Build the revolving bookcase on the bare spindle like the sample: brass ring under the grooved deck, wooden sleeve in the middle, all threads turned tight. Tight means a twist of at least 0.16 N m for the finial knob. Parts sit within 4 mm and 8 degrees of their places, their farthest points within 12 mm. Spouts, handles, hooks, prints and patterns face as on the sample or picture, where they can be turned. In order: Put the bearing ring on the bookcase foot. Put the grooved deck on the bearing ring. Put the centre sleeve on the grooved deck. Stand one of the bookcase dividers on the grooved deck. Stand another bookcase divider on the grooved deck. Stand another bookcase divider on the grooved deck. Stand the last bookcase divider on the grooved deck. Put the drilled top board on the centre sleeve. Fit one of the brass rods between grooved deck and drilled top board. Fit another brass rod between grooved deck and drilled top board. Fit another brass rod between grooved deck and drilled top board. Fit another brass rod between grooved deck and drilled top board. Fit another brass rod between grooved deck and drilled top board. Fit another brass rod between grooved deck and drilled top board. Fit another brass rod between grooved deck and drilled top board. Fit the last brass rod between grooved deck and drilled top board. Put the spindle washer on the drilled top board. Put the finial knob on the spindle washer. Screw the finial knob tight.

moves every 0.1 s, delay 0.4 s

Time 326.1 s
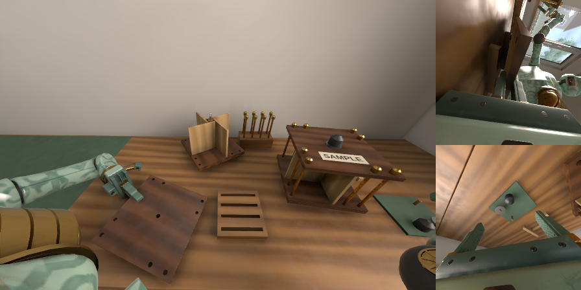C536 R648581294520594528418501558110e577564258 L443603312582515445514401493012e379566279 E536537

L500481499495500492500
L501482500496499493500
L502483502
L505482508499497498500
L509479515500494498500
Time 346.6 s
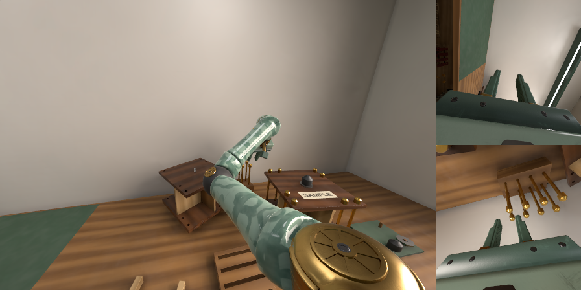C517 R543573415489586550402500479030e503562345 L360562174465501594500400501034e448556099 E440518

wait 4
R499500499
hold
hold
R501499500
R501500500
R499503501
R498506502501499500500
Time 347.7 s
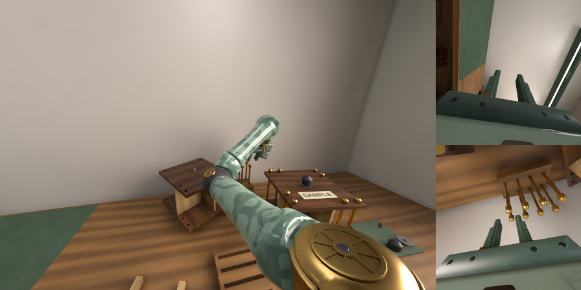C517 R543574415489586550402500479030e503562345 L360562174465501594500400501034e448556099 E440518

R497508503
R497510503500499500500
R497512503
R498512503
R500510502
R500507502
R500504501
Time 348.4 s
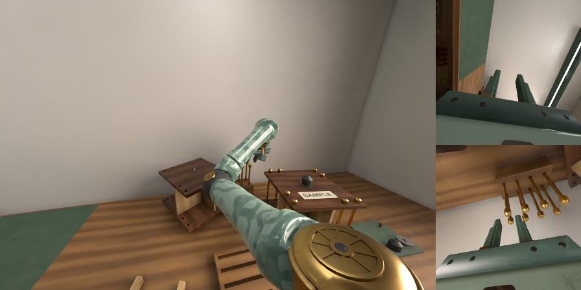C517 R542577416488586550403500478030e503565344 L360562174465501594500400501034e448556099 E440518

hold
hold
R501499499500500500470
hold
R500500500
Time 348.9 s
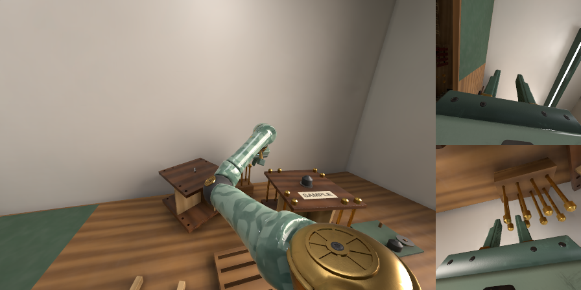C517 R541582417488586550403500477030e503568344 L360562174465501594500400501034e448556099 E440518

hold
hold
hold
R500494500
R500486500
R501475499
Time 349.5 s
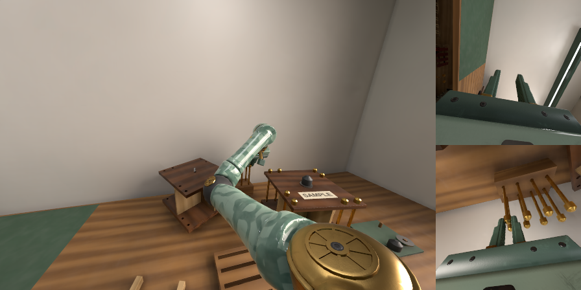C517 R541582417488586550403500477014e503569344 L360562174465501594500400501034e448556099 E440518

R501467499
R501462499501499501500
R500458500501497501500
R499453499500493500500
R498448498500490500500
R494447494500488500500
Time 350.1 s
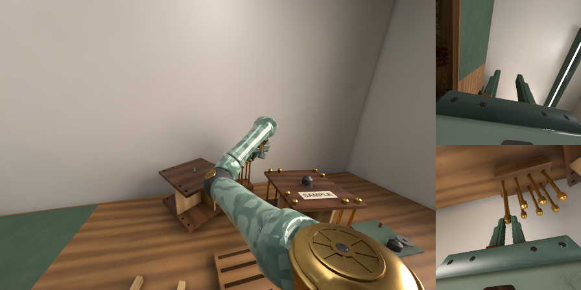C517 R541573417488586550403500477014e503562345 L360562174465501594500400501034e448556099 E440518

R489450490500488500500
R479459482501488500500
R470470474501488500500
R463482467500487500500
R460491464499487501500
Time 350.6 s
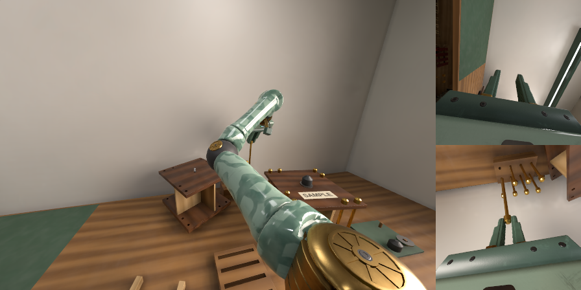C517 R540548416481586548407500464014e506538346 L360562174465500594500400500034e448556099 E440518

R459497463499487501500
R460500464499488500500
R465502469499490500500
R472502475499493500500
R482501483
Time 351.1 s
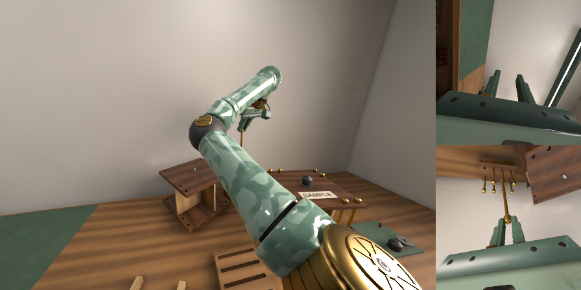C517 R525534402471585544417500444014e495521334 L360562174465501594500400501034e448556099 E440518

R489501490
R495501495500499500500
hold
hold
R501499500
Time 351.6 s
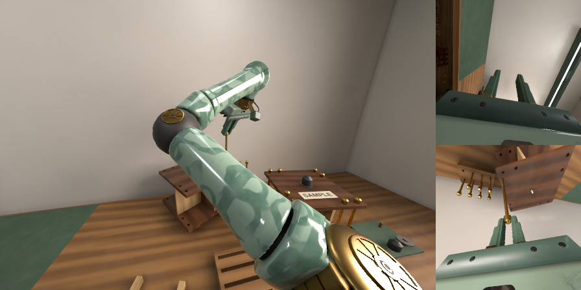C517 R509533388465585539426500433014e483518319 L360562174465501594500400501034e448556099 E440518

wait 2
R504500498
R507500496
R509502495499501501500
R508504496
R505506497
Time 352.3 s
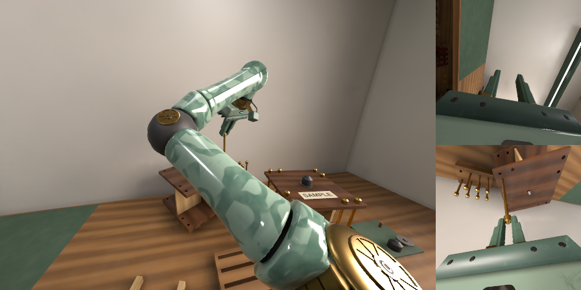C517 R507534386465585538427500432014e481518318 L360562174465501594500400501034e448556099 E440518

R502506499
R501504499
R501501500
hold
hold
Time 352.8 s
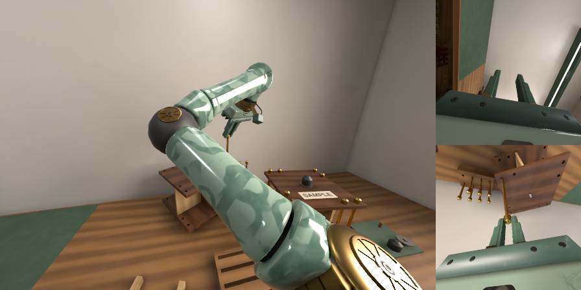C517 R510536384464585538426499432014e482517318 L360562174465501594500400501034e448556099 E440518

R500505499
R501512499501499499500
R501523499
R501531500
R501537500
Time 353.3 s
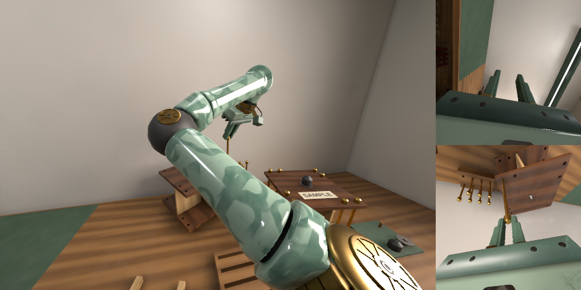C517 R510537384464585538426499432014e482518318 L360562174465501594500400501034e448556099 E440518

R501538500e492525503
R501538499
R501536499
R501531499
R501524499
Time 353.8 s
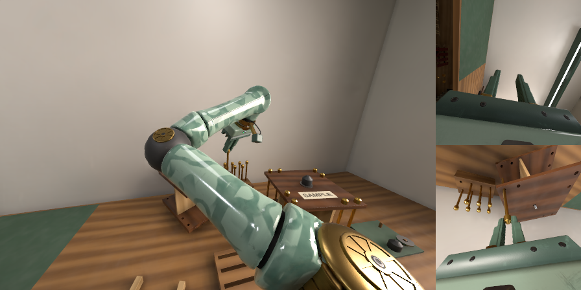C517 R511552384465585538427500432014e478527320 L360562174465501594500400501034e448556099 E440518

R501516499
R501510500
R501507500
R501506500
hold
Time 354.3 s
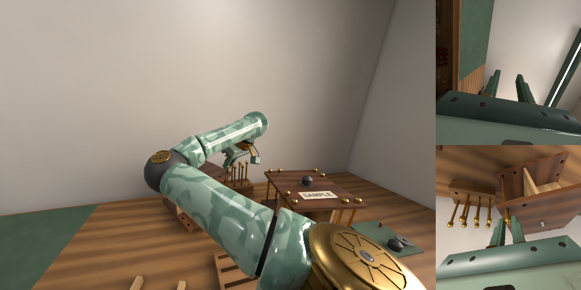C517 R510568384464585538427500432014e475540321 L360562174465501594500400501034e448556099 E440518

hold
hold
hold
hold
R501500499500500500516
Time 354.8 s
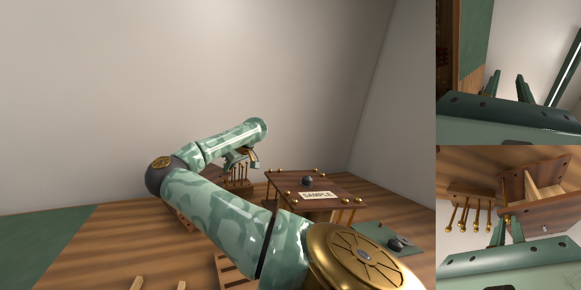C517 R510572384464585538427500432014e475543321 L360562174465501594500400501034e448556099 E440518

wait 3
R501496500
R502491499
R503482497
R504471495
R507466499500499501500
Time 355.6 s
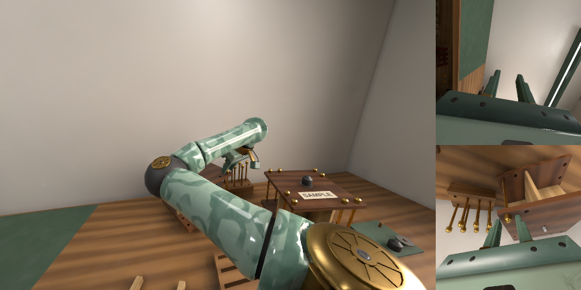C517 R511572384464585538427500432030e475543321 L360562174465501594500400501034e448556099 E440518

R512469507501497501500
R519477520501496501500
R524485532501495502500
R528492540502494502500
R529496544502494502500
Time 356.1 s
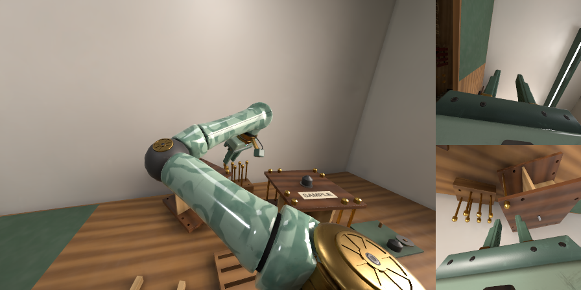C517 R513559384463585538428500431030e477533321 L360562174465500594500400500034e448556099 E440518

R529499544502494502500
R529501544503494503500
R528506544503495503500
R527512542503495502500
R523521534503495502500
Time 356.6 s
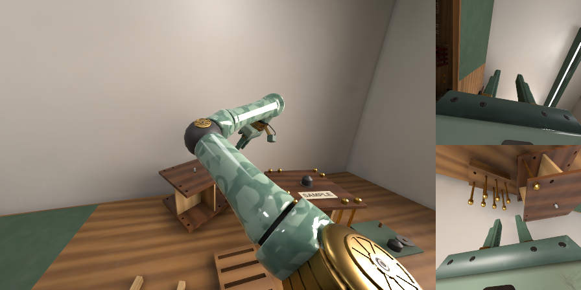C517 R526553402457583535435499424030e494525335 L360562174465500594500400500034e448556099 E440518

R516530523503495502500
R509534513503496502500
R504532506502497501500
R501526501
R500517500
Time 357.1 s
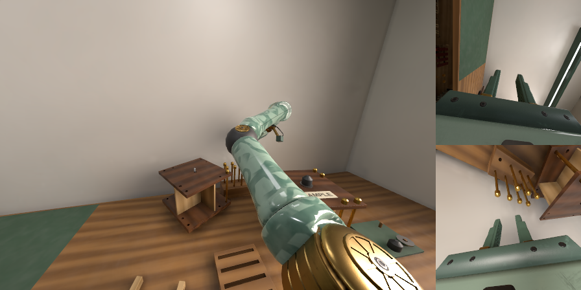C517 R538558421451581533443499418030e520531349 L360562173465501594500400501034e448556099 E440518

R500509500
hold
hold
hold
hold
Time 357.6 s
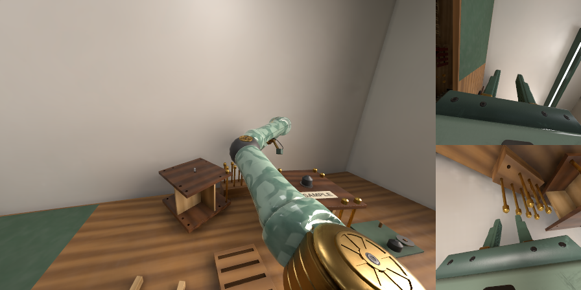C517 R540574425448579532447500415030e523539352 L360562174465501594500400501034e448556099 E440518

hold
R499503501501499501500
R498508502
R497512503501499501500
R497513503
R498512502
R498509501
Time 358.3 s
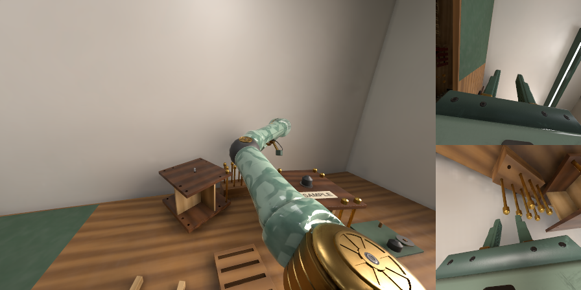C517 R539575425447578533447500415030e523540352 L360562174465501594500400501034e448556099 E440518

hold
hold
hold
R501500500500500500470
hold
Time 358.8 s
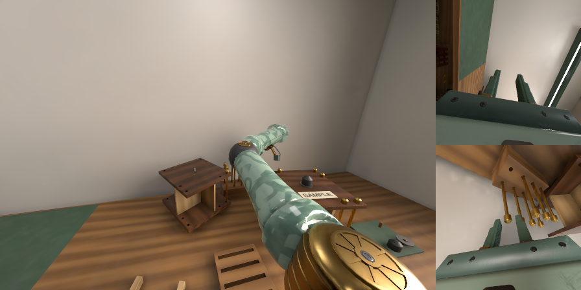C517 R538581426446578533448500415030e523544352 L360562174465501594500400501034e448556099 E440518

hold
hold
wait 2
R500494500
R500487500
R500476499
